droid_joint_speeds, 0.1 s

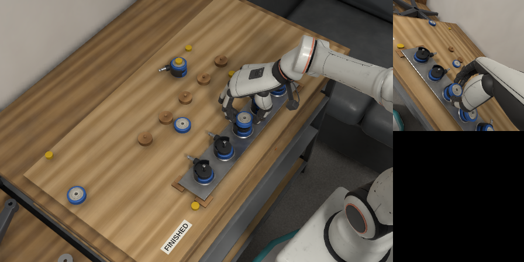R joints 20 -13 132 29 49 -89, 483 -37 91, 0 0 -100, 89 46 0, 42, tips 21 35 176, 33 97 178, 9 98 178, -14 61 80, -31 59 72. Torso joints 379. Base. Camera 5 650 1190, 40 -41 -82, -72 -69 -1

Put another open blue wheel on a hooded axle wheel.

[-0.01, 0.06, 0.05, 0.11, -0.10, -0.08, 0.80, -0.014, -0.042, 0.010, 0.009, 0.018, -0.006, 0.002, 0.028, 0.008, 0.000, 0.000, 0.000, 0.000, 0.000, 0.000, 0.000, 0.000, 0.000, 0.00]
